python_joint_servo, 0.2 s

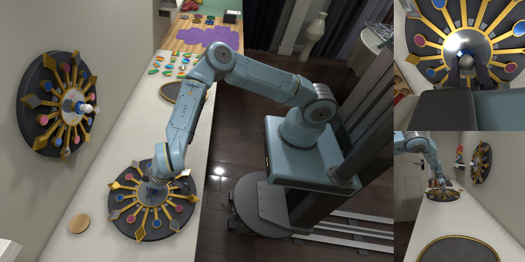R joints -2 68 63 90 112 -73 -73, 591 348 875, 35 4 -94, 8 -100 -1, 24. Torso joints 524. Base. Camera 435 662 1514, 5 -68 -73, -99 -14 6
arm.servo_j([-0.035, 1.180, 1.104, 1.565, 1.960, -1.266, -1.282])
arm.gripper.move(0.024)
torso.move(0.524)
base.move(0.000, 0.000, 0.000)

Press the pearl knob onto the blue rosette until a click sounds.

arm.servo_j([-0.030, 1.180, 1.109, 1.567, 1.961, -1.262, -1.285])
arm.gripper.move(0.036)
